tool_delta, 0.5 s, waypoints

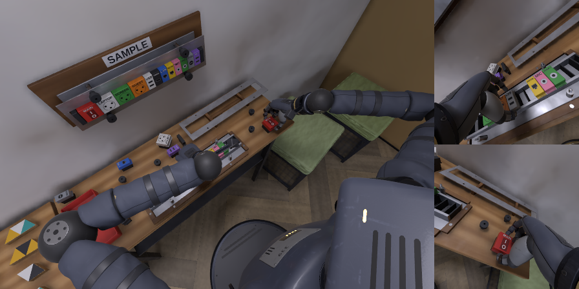R 205 668 469, -14 98 -10, -57 0 82, 31, tips 15 14 124, 15 77 125, 6 44 74, -10 40 66, -22 39 60. L -84 651 285, 0 100 0, 62 0 -79, 33, tips 14 -12 124, 14 -77 126, 6 -44 64, -10 -43 56, -22 -41 51. Base. Camera 711, -1 88 48, 100 2 0

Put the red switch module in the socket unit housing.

R500500501500500500481t501510499i501489499m500500500r500500500l501500499 L443452462504484555511t501506500i501490500m500501510r500502507l501502506
